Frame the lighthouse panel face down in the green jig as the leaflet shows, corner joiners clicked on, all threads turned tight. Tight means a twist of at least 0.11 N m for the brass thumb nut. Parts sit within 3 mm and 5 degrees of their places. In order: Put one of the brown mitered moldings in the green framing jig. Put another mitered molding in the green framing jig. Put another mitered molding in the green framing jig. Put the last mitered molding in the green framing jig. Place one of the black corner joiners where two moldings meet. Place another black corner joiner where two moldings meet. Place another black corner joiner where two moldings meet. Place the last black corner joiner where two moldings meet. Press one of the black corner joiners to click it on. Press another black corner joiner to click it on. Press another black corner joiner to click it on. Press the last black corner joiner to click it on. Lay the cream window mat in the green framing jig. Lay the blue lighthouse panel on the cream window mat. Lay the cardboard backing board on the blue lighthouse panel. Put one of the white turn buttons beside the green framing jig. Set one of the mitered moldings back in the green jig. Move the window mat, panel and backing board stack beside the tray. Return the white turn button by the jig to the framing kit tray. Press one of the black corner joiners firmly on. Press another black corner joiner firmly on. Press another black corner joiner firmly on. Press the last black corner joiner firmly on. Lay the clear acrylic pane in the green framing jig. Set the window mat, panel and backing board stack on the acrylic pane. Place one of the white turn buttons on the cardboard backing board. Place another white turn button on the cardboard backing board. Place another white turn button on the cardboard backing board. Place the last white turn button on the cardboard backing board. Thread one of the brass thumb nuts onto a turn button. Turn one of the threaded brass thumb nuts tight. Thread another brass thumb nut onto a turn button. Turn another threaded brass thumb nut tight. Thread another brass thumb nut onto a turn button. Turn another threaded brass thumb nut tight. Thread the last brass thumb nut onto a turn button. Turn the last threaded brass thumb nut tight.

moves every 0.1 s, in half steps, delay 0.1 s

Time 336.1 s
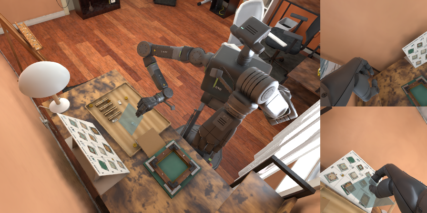C554 R487743403432557454461419457000t515540623i523553625m508551625r490543556l478542551e493696497 L540634312500600500575500566006t517468606i518438608m506457574r490459566l478461559e615636347

R571496437e495562421
R570496439502498501500e500556415
R569496436502498501500
R569498436500498503500
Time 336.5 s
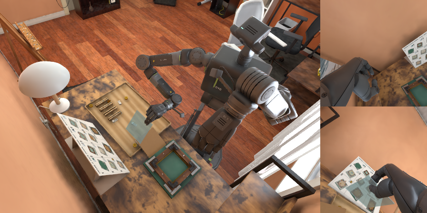C554 R502743389432557454462419456000t515540623i523553625m508551625r490543556l478542551e493712476 L540634312500600500575500566006t517468606i518438608m506457574r490459566l478461559e615636347

R571498437500498503500
R571498437
R572496436502498501500e542566428
R571496437t500520492i498490496m497489494e554574441
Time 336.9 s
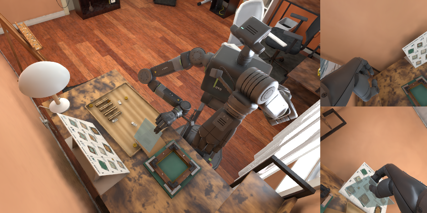C554 R514743377432556453463418455000t515540623i523553625m508551625r490543556l478542551e496721463 L540634312500600500575500566006t517468606i518438608m506457574r490459566l478461559e615636347

R570496439500498503500e564576447
R570496439e572572448
R568496437500498503500i499488495m501488493e576566452
R569498436e582558452
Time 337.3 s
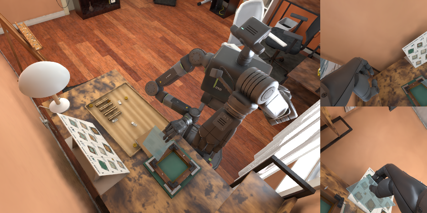C554 R530742363432556453464418454000t514540624i523553625m502551625r490543556l478542551e512739449 L540634312500600500575500566006t517468606i518438608m506457574r490459566l478461559e615636348

R570500439500498503500e576542447
R568502440500498503500e564526439
R556508448t500521491i497490496m503488493e550514446
R545514457e542508457
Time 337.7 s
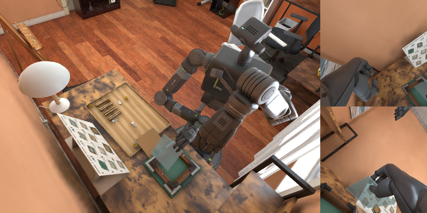C554 R543744351431555453466418454000t515539624i524553625m504551625r490543556l478542551e526745438 L541635312500600500575500566006t517468606i518438608m506457574r490459566l478461559e615636348

R533520468e533506471
R529526472t498521491m497491495
R527528476
R524526476
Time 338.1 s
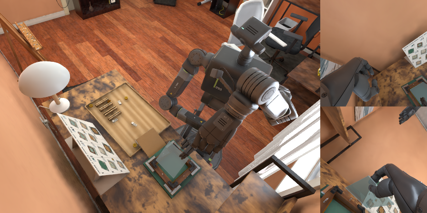C554 R548748345431555453466418454000t516539624i524553625m509551625r490543556l478542551e531746434 L541634312500600500575500566006t517468606i518438608m506457574r490459566l478461559e615636347

R516518485
hold
Rm497490494
hold
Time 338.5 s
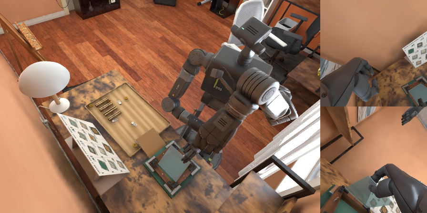C554 R550751342431555453466418454000t516539624i524553625m508551625r490543556l478542551e535747432 L541634312500600500575500566006t517468606i518438608m506457574r490459566l478461559e615636347

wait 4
R500498503
hold
hold
hold
R506506502505504512500
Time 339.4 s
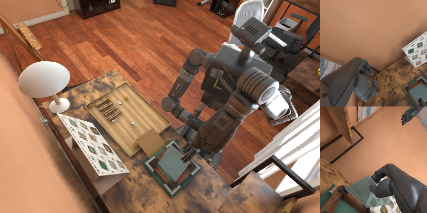C554 R550751342431555453466418454000t515539624i524553625m507551625r490543556l478542551e535747432 L541634312500600500575500566006t517468606i518438608m506457574r490459566l478461559e615636347

R509516505508508521500
R510522506506508521500
R509526505498504514500
R507524504496500510500
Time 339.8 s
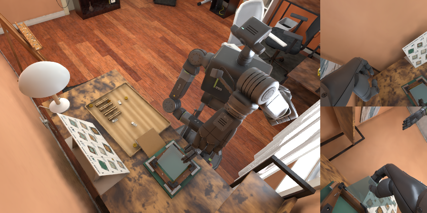C554 R551755343424549458473416452000t515539624i524553625m507551625r490543556l478542551e538748431 L541634312500600500575500566006t517468606i518438608m506457574r490459566l478461559e615636347

R507520501496500507500
R506514500495500503500m499489493
R507512498493500502500
R502512501493500499500
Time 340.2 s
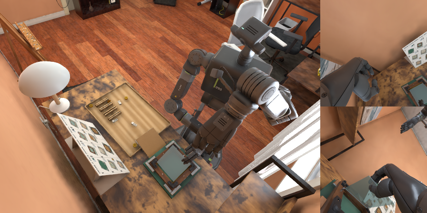C554 R552759343422544456477414455000t516539624i524553625m509551625r490543556l478542551e540749431 L541634312500600500575500566006t517468606i518438608m506457574r490459566l478461559e615636347

R499514504493500499500e500500500
R493514505493500499500
R493512502493500499500
R496508502
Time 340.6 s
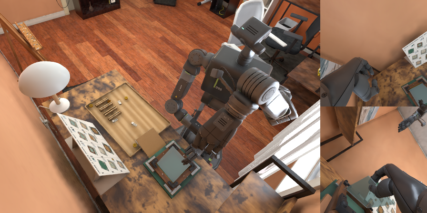C554 R552762343422542454477412459000t516539624i524553625m509551625r490543556l478542551e540749431 L541634312500600500575500566006t517468606i518438608m506457574r490459566l478461559e615636347

R499502502499500502500
hold
hold
Rt499511496i499495498m498494497
